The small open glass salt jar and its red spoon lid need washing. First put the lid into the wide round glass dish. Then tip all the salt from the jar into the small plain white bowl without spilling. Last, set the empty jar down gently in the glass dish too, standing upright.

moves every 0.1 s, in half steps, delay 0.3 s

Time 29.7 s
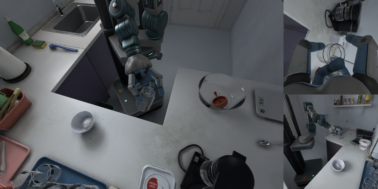C558 R500614318527560425445445437058t500464656i570500657m500541659r523500598e504538420

R616506536526470484500
R616506533525470486500
R616506530523470487500
R617506529520470490500
R619508528517472492500
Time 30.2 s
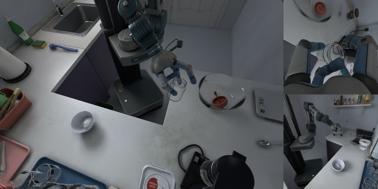C558 R532616328554569452458472414058t500464656i570500657m500541659r523500598e506538419

R620508526513472494500
R621508524512470495500
R621506524510470496500
R621506521509470498500
R615506520507472496500e541534447
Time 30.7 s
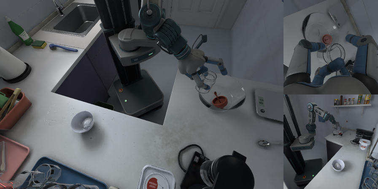C558 R564618337568571480481490402058t500464656i570500657m500541659r523500598e509540409

R604508517507476496500
R583506514504482496500
R558504507503486497500
R528502502
R508500500500498497500
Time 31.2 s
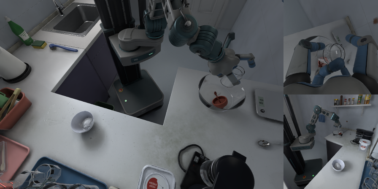C558 R594619343571571504506499400058t500464656i570500657m500541659r523500598e518547395

hold
hold
hold
hold
R500522500
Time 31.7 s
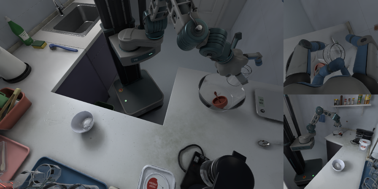C558 R599620344571570508511500401058t500464656i570500657m500541659r523500598e522549391

R499548499
R500566497
R500574500
R499576501
R499570501
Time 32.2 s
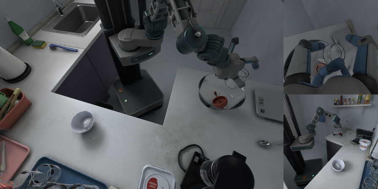C558 R599627344572569508511500401058t500464656i570500657m500541659r523500598e522551390

R499556499
R500542500
R499526501
R500514500
R500510500
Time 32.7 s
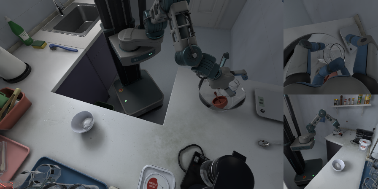C558 R599645344572569508511500401058t500464656i570500657m500541659r523500598e524557384

R500508500
R499504499
hold
hold
hold
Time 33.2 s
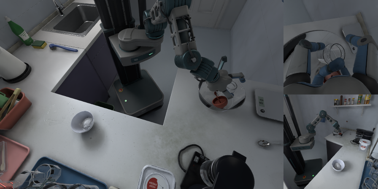C558 R599648344572569508511500401058t500464656i570500657m500541659r523500598e525559382

R499500501t500489500m500504500
Rt500484500m500506500
Rt500484499m500507500
Rt500494500m500504500
Rt500504501m500500499
Rt500507501m500498499
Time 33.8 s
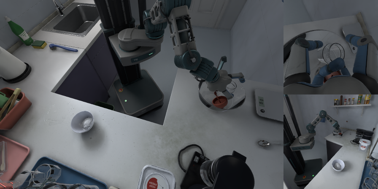C558 R599649344572569508511500401073t500452656i570500657m500545658r523500598e525559382

Rt500505501
hold
hold
hold
R490482498
R480460496
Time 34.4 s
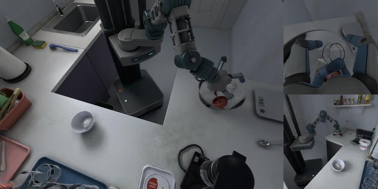C558 R599649344572569508511500401072t500455657i570500657m500545658r523500598e525559382

R470440497
R468428497
R468414497e474468531
R470408497e477470531
R473406497e479472524
R476412497
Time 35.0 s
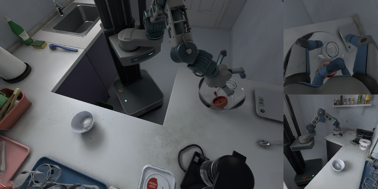C558 R594637343572569507510500401072t500455657i570500657m500545658r523500598e521553386

R479430497
R486450499
R493472498
hold
R500500500
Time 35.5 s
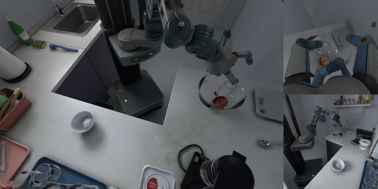C558 R587616342572570507510500401072t500455657i570500657m500545658r523500598e515546393

hold
hold
hold
hold
hold
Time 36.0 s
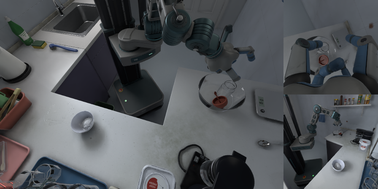C558 R586611342572569508511500401072t500455657i570500657m500545658r523500598e515545393

hold
hold
hold
hold
hold
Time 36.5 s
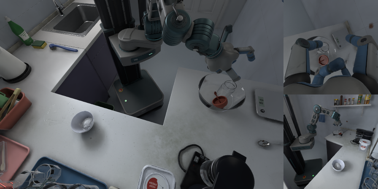C558 R586611342572569508511500401072t500455657i570500657m500545658r523500598e515545393

done
